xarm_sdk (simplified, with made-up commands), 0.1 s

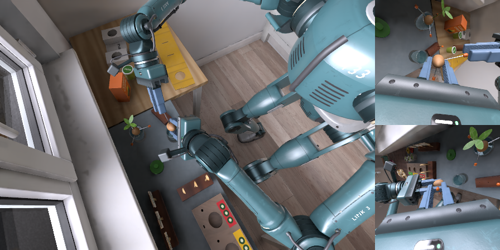R 514 -93 210, 5 68 -73, 32 -70 -64, 21. L 491 -48 152, 24 -72 -65, -30 -69 66, 27. Base. Camera 520 186 717, -11 -37 -92, -94 35 -2
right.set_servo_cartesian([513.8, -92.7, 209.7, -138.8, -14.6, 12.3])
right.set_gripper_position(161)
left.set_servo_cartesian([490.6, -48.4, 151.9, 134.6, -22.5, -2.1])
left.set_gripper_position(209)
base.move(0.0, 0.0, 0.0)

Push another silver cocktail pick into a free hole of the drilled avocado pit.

right.set_servo_cartesian([513.2, -96.3, 215.9, -140.2, -6.7, 19.0])
left.set_servo_cartesian([490.4, -48.5, 152.0, 134.5, -22.5, -2.1])
left.set_gripper_position(3)
base.move(-0.2, 0.1, 0.0)
